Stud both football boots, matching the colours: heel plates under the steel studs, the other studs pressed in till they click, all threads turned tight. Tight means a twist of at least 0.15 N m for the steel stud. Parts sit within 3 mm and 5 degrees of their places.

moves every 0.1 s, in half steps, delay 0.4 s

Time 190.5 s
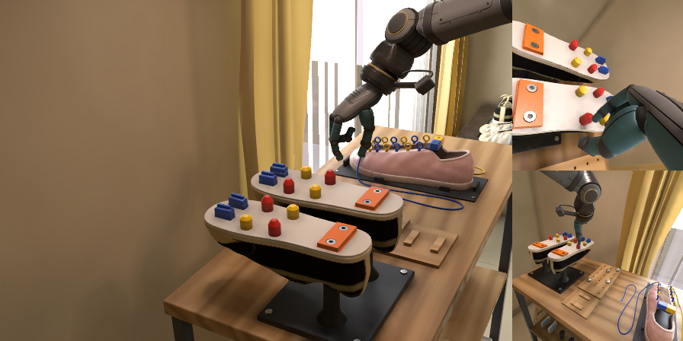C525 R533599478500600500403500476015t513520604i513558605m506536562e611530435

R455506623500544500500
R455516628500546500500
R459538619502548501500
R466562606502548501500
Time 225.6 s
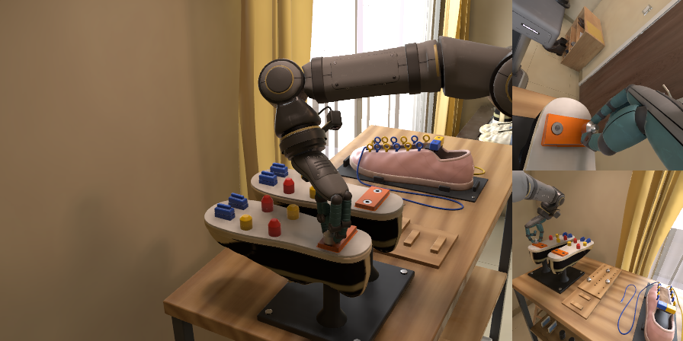C525 R520606426500600500540500408007t513526604i514554605m506537560e583558435

R502498501500644500500
R502498501500650500500m500500498
R501498503500652500500
R501498503500650500500
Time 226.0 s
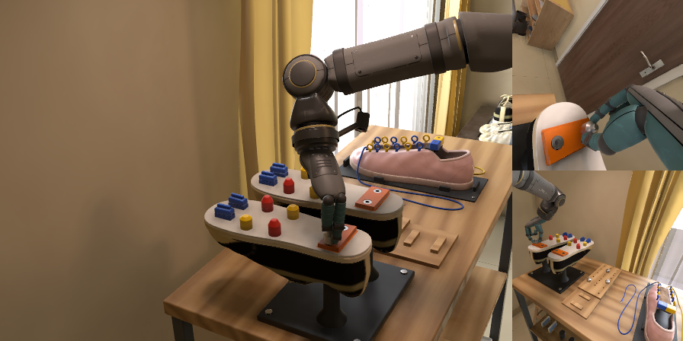C525 R520606426500600500498500400007t512526604i515553605m506537557e590547436

R503498504501638503500t505519493m500501498
R503498504501624503500
R503498504501612503500
R501498503501604503500
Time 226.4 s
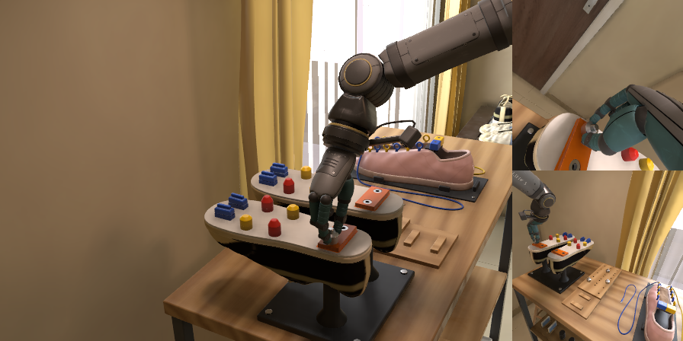C525 R520606426501600500426501432007t512526604i515554605m506537554e605532430

R499498502501602503500
R499498502502604501500t503516494
R499498502502618501500e478520409
R500498504503632499500
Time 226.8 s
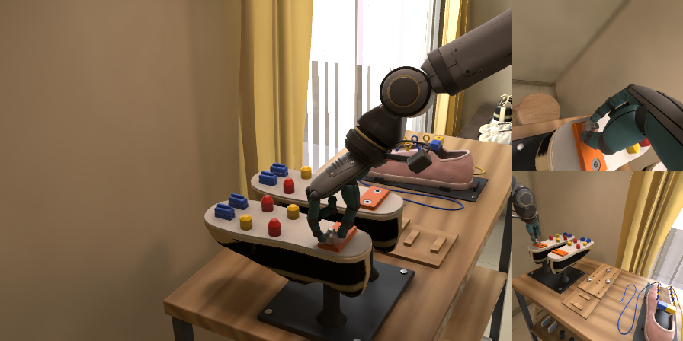C525 R520606426501600500400501494006t513527604i515555605m506538553e615527421

R500496504504646500500
R500496504506650501500
R500496504506654501500
R500496504504652500500
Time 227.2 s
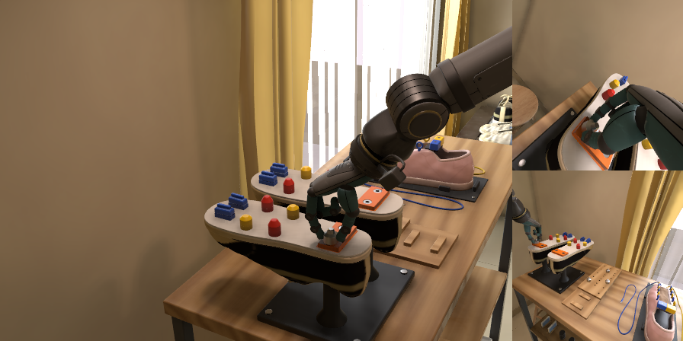C525 R520606426501600498413502550006t514527604i515555605m506538553e616527412

R501498503503652499500
R502498501501642498500t500514496i500489497
R504500502501608498500t500504499i500497499
R504498502501558498500t501500500i500501500
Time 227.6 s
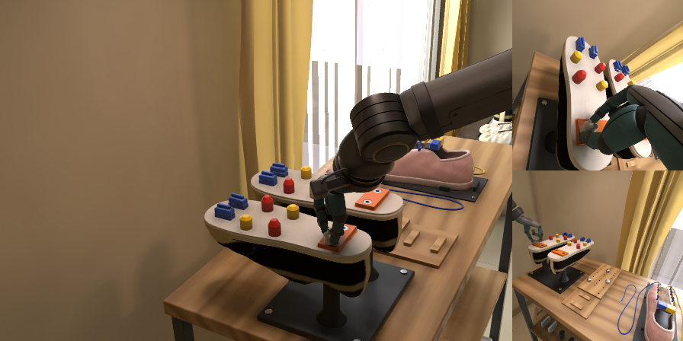C525 R520606426500600499476501597007t515526604i515554605m506538553e606536396

R504498502500482500500t501499500i501501500
R503498504500418500500t501499500i501502500
R501498503498372499500t501499500i501503500
R504498502501352498500t500498499
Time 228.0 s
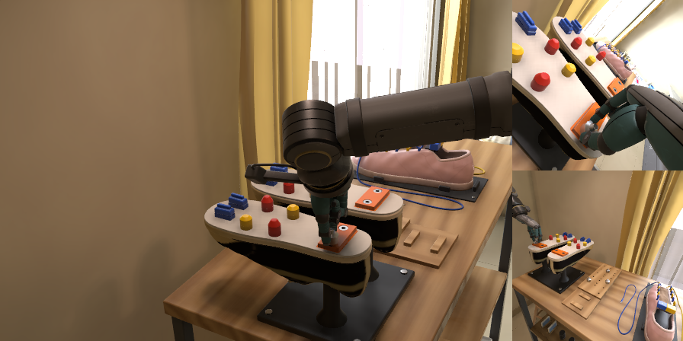C525 R519606426500600500546500589009t514525604i514554605m506538553e589552395

R502500501501346498500i499500500
R503502499500344500500i499499500
R501502498498344499500
R501502498498348499500t499499500m500500501
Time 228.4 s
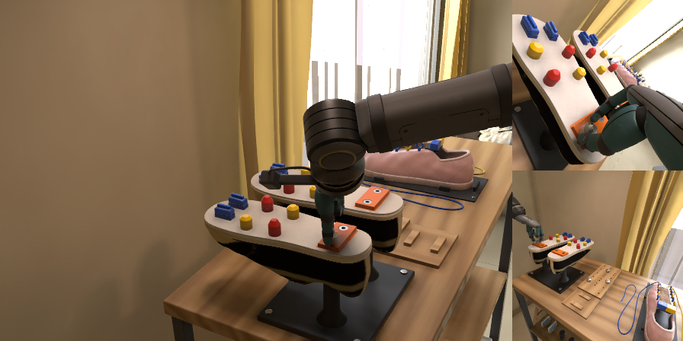C525 R519606427500600500509500600013t516522605i516557605m506538553e595547393

R501498498499362502500i499501500m500499504
R502496501501378503500t498498501i499502500m500500505
R501494503501390503500m500499504
R500494504501396503500
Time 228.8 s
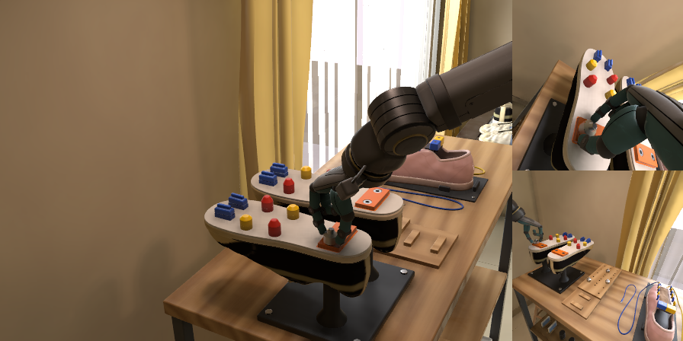C525 R520606427501600499432501574013t515521604i515556605m506538553e610532401

R497496505499398502500
R498496504499394502500
R497496501497380501500i500499500
R497496501497364501500e437536555
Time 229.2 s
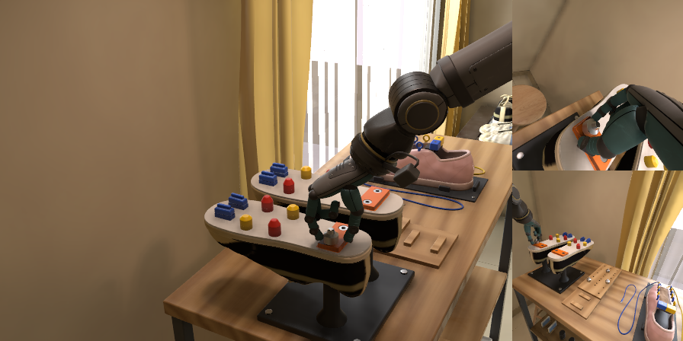C525 R520607426502600501401502515016t514519604i514559605m506537557e616526415

R497496501495352502500
R499498502495346502500m500500502
R501500503497344501500i500501500m500500503
R501500503497344501500t499504500i499498500m499500504
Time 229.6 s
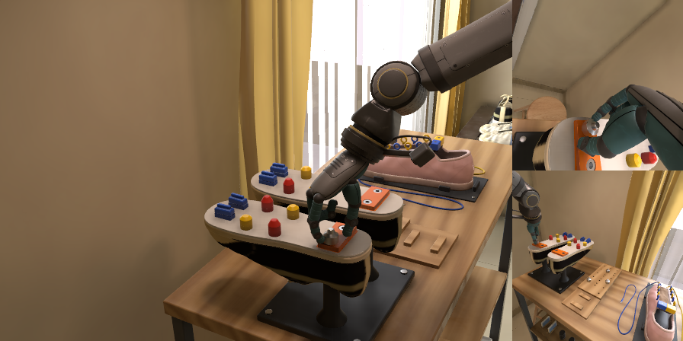C525 R520606426502600502409502458016t513519605i514559605m506537558e613527424

R503500504500346500500t499506500i499496500
R503500504498358499500
R503500504499398497500t500505500i500496500m500500501
R503500504t500500499i500496500
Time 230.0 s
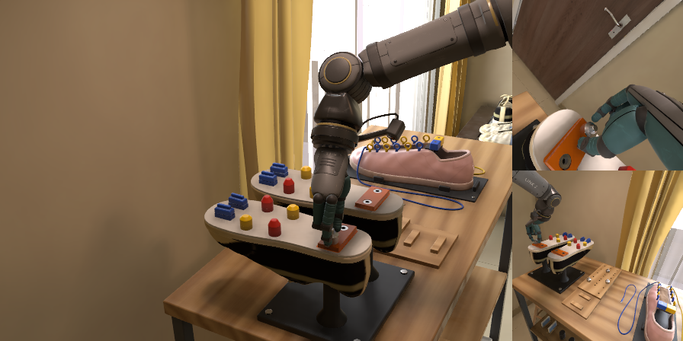C525 R520606426500600501469501405016t513519605i514559605m506537560e600537433

Rt500504499i500496499
Rt501511497i502490497m500500498
Rt501519494i503484494m500500497
Rt501519494i503483494
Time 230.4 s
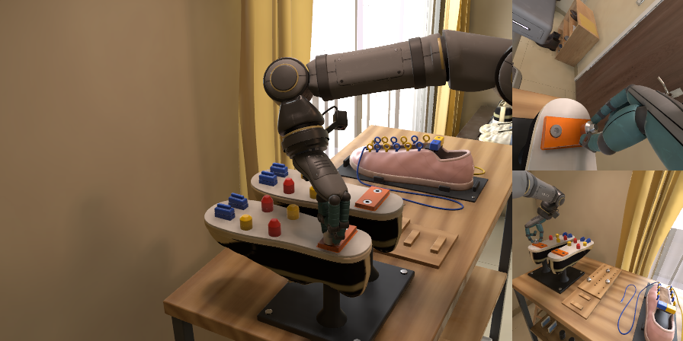C525 R519606426500600500539500408009t513524605i513555605m505536562e584555436

R502498501501510503500t501519494m500500497
R502498501501524503500i502483494m500500497
R502498501501546503500
R502498501500570500500m500500497
R502498501500598500500e568410495
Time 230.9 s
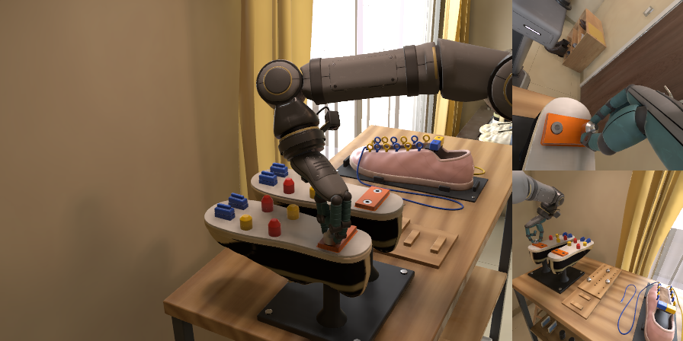C525 R520606426501600500543500410007t513525604i513554605m505536560e582559435

R502498501500622500500
R501498503499638502500i503483494m500500498
R501498503499648502500
R501498503499650502500
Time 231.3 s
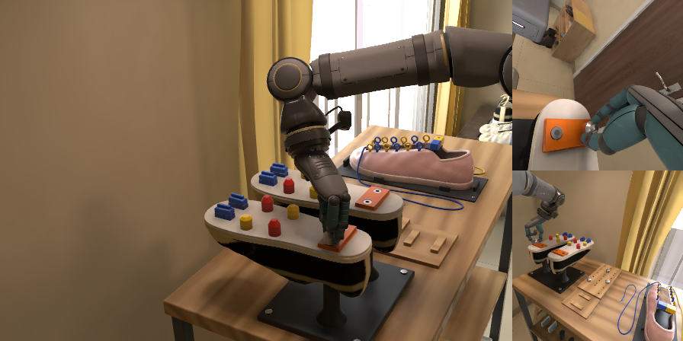C525 R520606426500600501525501403007t512525604i513554605m505536557e586552436

R501500503499652502500m500501499
R503500504500644500500
R503500504500630500500
R502500505501616503500
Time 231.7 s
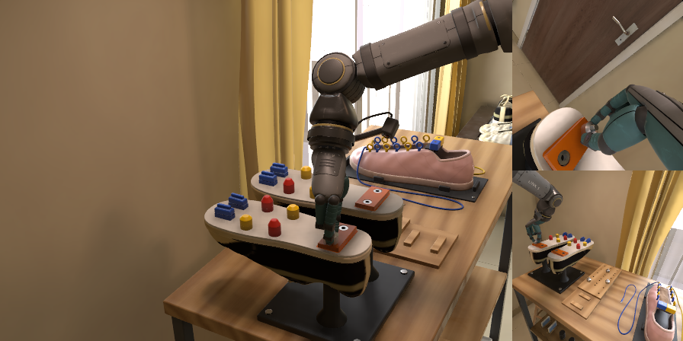C525 R520606426500600501458501409007t512525604i513553605m505537554e600537433

R500498504501606503500
R501498503501602503500t503516494m500500499
R501500503499602502500
R501500503500612500500
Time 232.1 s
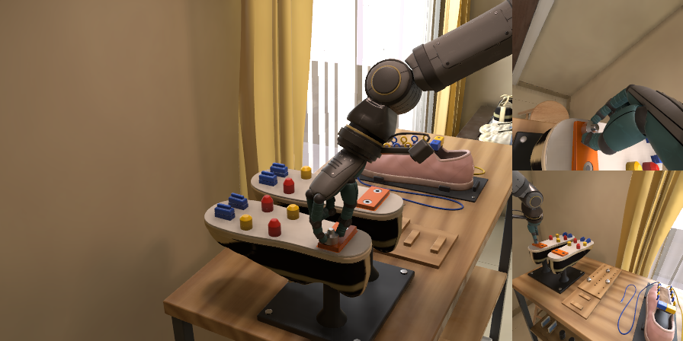C525 R520606426501600500406501466007t512526604i513554605m505537553e613528424

R500498504502628501500e469526402
R500498504504642500500
R500496504507650499500
R502496505507652499500
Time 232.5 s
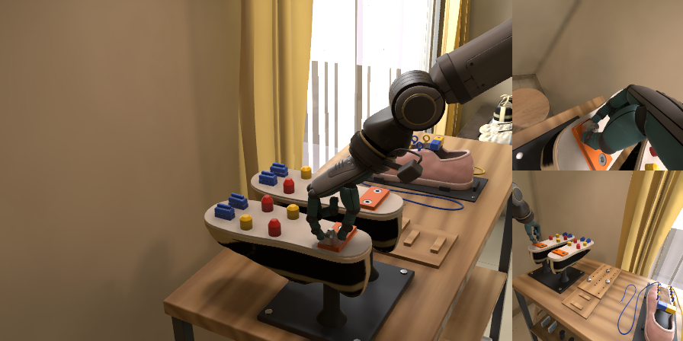C525 R520606426501600499402501522006t513527604i513555605m505537553e617526416

R502498505504652500500
R503498504503652499500
R504498502502650501500t501517494i502485494
R504500502501624498500t501508498i501493498
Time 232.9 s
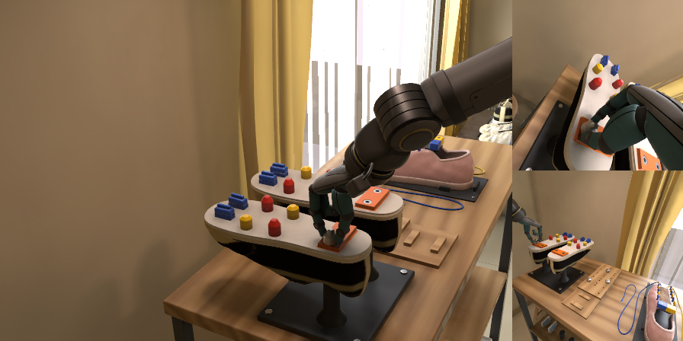C525 R520606426500600498440502580007t514526604i513555605m505537552e611531401

R504500502501582498500t500501500i500501500
R504498502499512497500t500499500i500502500
R502498501500440500500t500499500i500502500
R502498501500386500500t500499499i500503500
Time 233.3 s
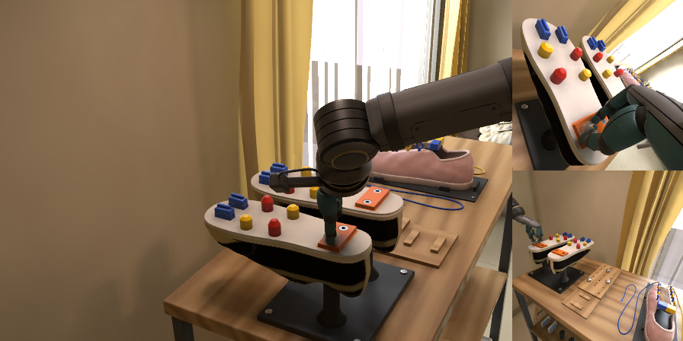C525 R519606426499600500518500598008t514525604i513553605m505537552e595546393

R502498501500358500500t500497499i500504500
R502500501501348498500i500503500
R502500501501344498500t500497500
R503502499501344498500m500499502
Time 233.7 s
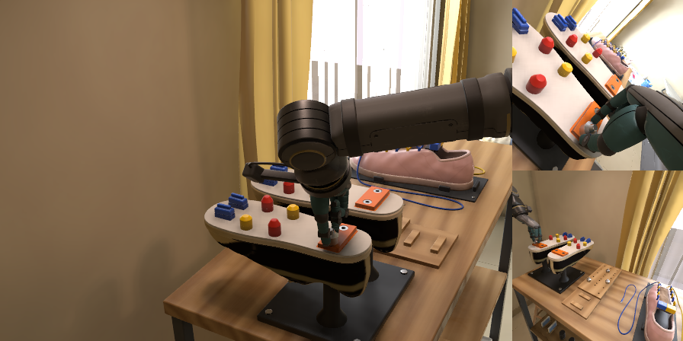C525 R519606426500600500542500591011t514522605i513555605m505537552e589552395

R504502497500346500500i500501500m500499506
R501500498499358502500t499500500m500498506
R500498500499374502500m500499506
R498494504501390503500m500501505
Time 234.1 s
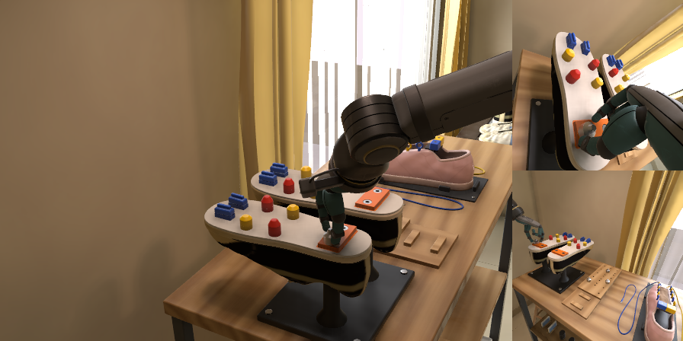C525 R520606427500600500466500594015t514520604i513558605m505537552e606536396

R500494504501398503500
R497494505499400502500m500501502
R498496504499398502500
R496496503497388501500
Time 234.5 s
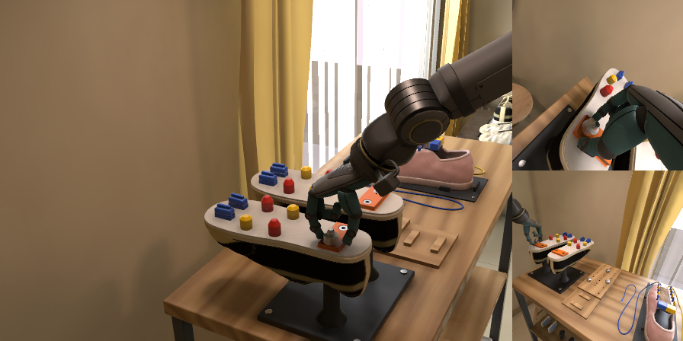C525 R520607426501600500409501542016t513519604i513559605m505535558e615527411

R497496501497372501500
R497496501497356501500e426546558
R497496501495348502500
R499498502496344500500
